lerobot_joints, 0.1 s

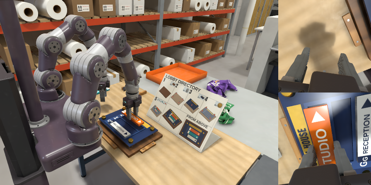R joints -21 19 35 99 -1 27 112, 392 -62 100, 0 -1 -100, -100 1 0, 37. L joints 5 14 35 109 2 21 -47, 373 216 102, 0 -1 -100, -65 -76 1, 60. Torso joints 732. Base. Camera -157 -745 714, 58 67 -47, 76 -65 2
{"right_j1.pos": -21.2, "right_j2.pos": 19.0, "right_j3.pos": 35.3, "right_j4.pos": 98.8, "right_j5.pos": -0.9, "right_j6.pos": 26.8, "right_j7.pos": 112.5, "right_grip.pos": 39, "left_j1.pos": 5.3, "left_j2.pos": 14.2, "left_j3.pos": 35.4, "left_j4.pos": 109.1, "left_j5.pos": 2.0, "left_j6.pos": 21.3, "left_j7.pos": -47.3, "left_grip.pos": 64, "t1.pos": 732.1, "forward.pos": 0.0, "left.pos": 0.0, "turn_left.pos": 0.0}

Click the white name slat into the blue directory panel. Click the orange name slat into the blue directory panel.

{"right_j1.pos": -21.3, "right_j2.pos": 19.0, "right_j3.pos": 35.3, "right_j4.pos": 98.7, "right_j5.pos": -0.2, "right_j6.pos": 26.8, "right_j7.pos": 111.9, "right_grip.pos": 29, "left_j1.pos": 13.6, "left_j2.pos": 17.6, "left_j3.pos": 33.8, "left_j4.pos": 104.6, "left_j5.pos": 0.2, "left_j6.pos": 24.0, "left_j7.pos": -45.9, "left_grip.pos": 64, "t1.pos": 732.1, "forward.pos": 0.0, "left.pos": -0.1, "turn_left.pos": 0.0}
